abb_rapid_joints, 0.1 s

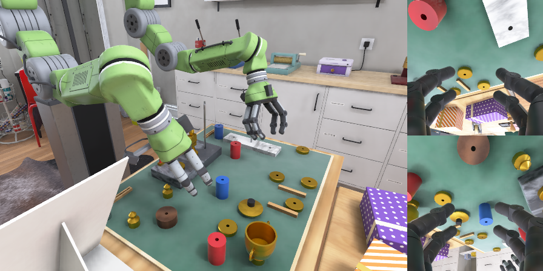R joints 6 -7 46 65 60 -112 -113, 558 -148 113, 23 36 -90, -84 54 0, 53, tips 19 -35 147, 18 35 147, -18 34 146, -18 -35 147. L joints 1 -1 40 66 42 -98 -89, 615 151 112, 39 -21 -90, 48 87 0, 55, tips 18 35 147, 18 -35 147, -18 -35 147, -18 35 147. Torso joints 825. Base. Camera 820 -488 424, -51 74 -45, 83 56 -1
T_ROB_R: MoveAbsJ [5.9,-6.7,45.9,65.3,59.6,-112.5,-113.3], vmax, fine, tool0;
T_ROB_R: g_MoveTo 53.4;
T_ROB_R: Set_thumb [18.5,-34.9,146.8];
T_ROB_R: Set_index [18.4,34.5,146.5];
T_ROB_R: Set_middle [-18.4,34.3,146.2];
T_ROB_R: Set_ring [-18.4,-35.1,146.7];
T_ROB_L: MoveAbsJ [0.6,-1.0,39.6,66.1,42.3,-98.0,-89.1], vmax, fine, tool0;
T_ROB_L: g_MoveTo 54.6;
T_ROB_L: Set_thumb [18.4,35.3,146.6];
T_ROB_L: Set_index [18.4,-35.3,146.8];
T_ROB_L: Set_middle [-18.4,-35.2,146.7];
T_ROB_L: Set_ring [-18.4,35.4,146.5];
Set_torso [824.9];
Set_base [0.0,0.0,0.0];

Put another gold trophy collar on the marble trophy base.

T_ROB_R: MoveAbsJ [5.9,-6.8,45.9,65.4,59.6,-112.5,-113.3], vmax, fine, tool0;
T_ROB_R: g_MoveTo 54.1;
T_ROB_R: Set_thumb [18.5,-35.9,146.9];
T_ROB_R: Set_index [18.4,34.6,146.6];
T_ROB_R: Set_middle [-18.4,34.2,146.0];
T_ROB_R: Set_ring [-18.4,-34.4,146.9];
T_ROB_L: MoveAbsJ [0.6,-1.4,40.2,66.7,42.5,-98.2,-88.9], vmax, fine, tool0;
T_ROB_L: g_MoveTo 54.9;
T_ROB_L: Set_thumb [18.4,35.9,146.5];
T_ROB_L: Set_index [18.4,-35.5,146.8];
T_ROB_L: Set_middle [-18.4,-35.4,146.7];
T_ROB_L: Set_ring [-18.4,35.6,146.5];
Set_base [-0.1,-0.2,0.0];
